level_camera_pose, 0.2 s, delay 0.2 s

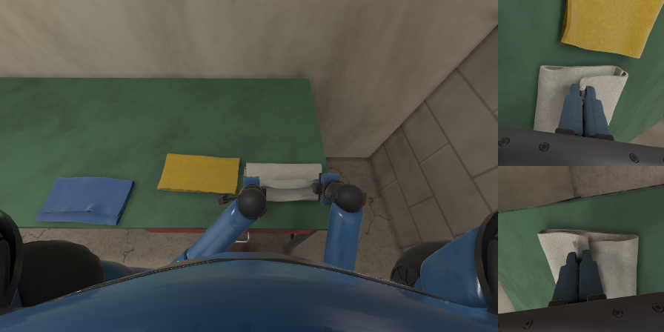R 253 669 310, 0 82 57, 0 57 -82, 6. L 7 670 298, 0 82 57, 1 -57 82, 6. Base. Head 0 60. Camera 1532, 0 87 50, 100 0 0
R563667328500582557500557418006 L502667325500582557501443582006 B500500500 E500500

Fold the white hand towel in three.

R563668327500582557500557418012 L502668324500582558501442582012
